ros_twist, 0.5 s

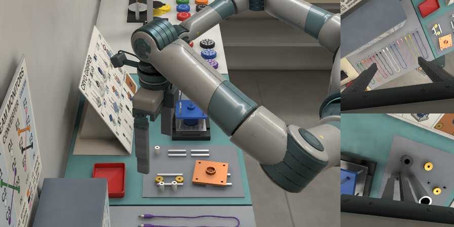R 660 -195 811, 0 0 -100, 49 -87 0, 15. L 452 560 1212, 0 0 -100, 0 -100 0, 128. Base. Camera 105 1450 1979, 27 -77 -58, -94 -34 1

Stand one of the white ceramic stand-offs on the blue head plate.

right_twist: {linear: {x: -0.032, y: 0.019, z: 0.107}, angular: {x: 0.00, y: 0.00, z: 0.01}}
right_gripper: {position: 0.007}
left_twist: {linear: {x: 0.000, y: 0.000, z: 0.000}, angular: {x: 0.00, y: 0.00, z: 0.00}}
left_gripper: {position: 0.128}
cmd_vel: {linear: {x: 0.000, y: 0.000}, angular: {z: 0.000}}
